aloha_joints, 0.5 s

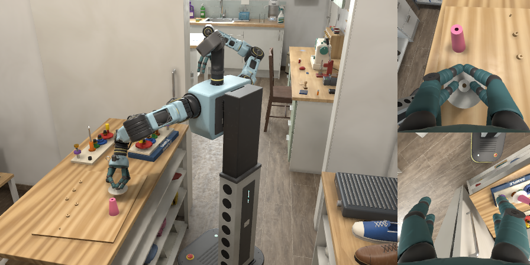R joints 137 67 -103 102 -65 116 129, 392 -330 397, 0 0 -100, 0 100 0, 112, tips 19 -66 131, 19 66 131, -19 66 131, -19 -66 131. L joints 61 107 -94 130 -122 95 66, 194 524 77, -35 50 -79, 82 58 0, 0, tips 19 6 130, 19 -7 130, -19 -17 131, -19 19 131. Torso joints 754. Base. Camera -975 1264 979, 61 -67 -43, -74 -67 -1
[1.072, 1.863, -1.638, 2.265, -2.125, 1.661, 1.144, 0.00, 0.019, 0.006, 0.130, 0.019, -0.007, 0.130, -0.019, -0.017, 0.131, -0.019, 0.019, 0.131, 2.397, 1.170, -1.803, 1.780, -1.130, 2.019, 2.244, 1.00, 0.019, -0.066, 0.131, 0.019, 0.066, 0.131, -0.019, 0.066, 0.131, -0.019, -0.066, 0.131, 0.754, 0.000, 0.000, 0.000]

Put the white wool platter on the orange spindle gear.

[1.162, 1.696, -1.403, 2.238, -2.097, 1.868, 0.867, 0.00, 0.019, 0.004, 0.130, 0.019, -0.004, 0.129, -0.019, -0.012, 0.130, -0.019, 0.015, 0.130, 2.397, 1.171, -1.803, 1.780, -1.130, 2.019, 2.244, 1.00, 0.019, -0.066, 0.131, 0.019, 0.066, 0.131, -0.019, 0.066, 0.131, -0.019, -0.066, 0.131, 0.754, 0.000, 0.000, 0.000]
